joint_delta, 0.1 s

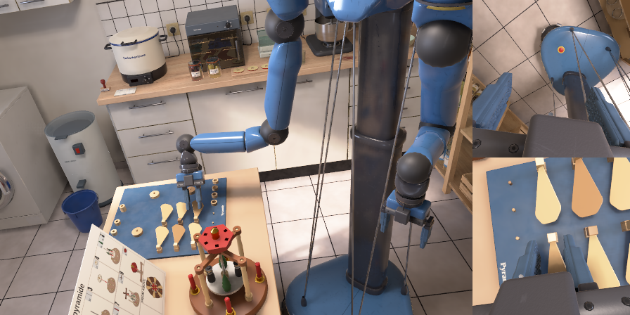R joints 54 3 88 33 -94 -94, 393 -439 76, 41 36 -84, 66 -75 0, 32. L joints 8 -34 143 0 -108 -8, 220 236 175, 0 0 -100, 0 -100 0, 94. Torso joints 829. Base. Camera 1005 470 1008, -56 -60 -57, -65 75 -14

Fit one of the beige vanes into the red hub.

R495502489500511499500 L501500500500500499500 B500500500
